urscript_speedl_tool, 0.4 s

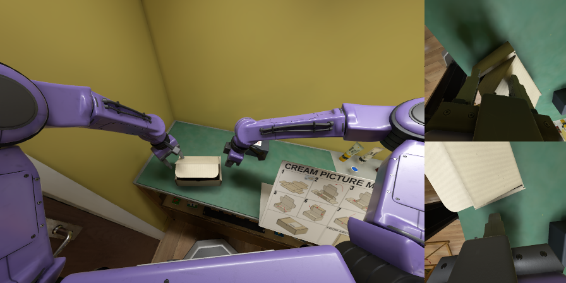R 70 530 318, -21 98 0, 23 4 97, 0. L -166 543 343, 21 98 -1, 72 -15 68, 57. Base. Head -5 50. Camera 1516, 0 77 64, 100 0 0

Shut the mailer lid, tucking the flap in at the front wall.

speedl(in_tool([0.125, -0.050, -0.052, 0.28, -0.34, -0.32]), a=5) # right
rq_move(174) # right
speedl(in_tool([0.000, 0.000, 0.000, 0.00, 0.00, 0.00]), a=5) # left
rq_move(101) # left
set_base([0.000, 0.000, 0.000])
set_head([0.00, 0.00])
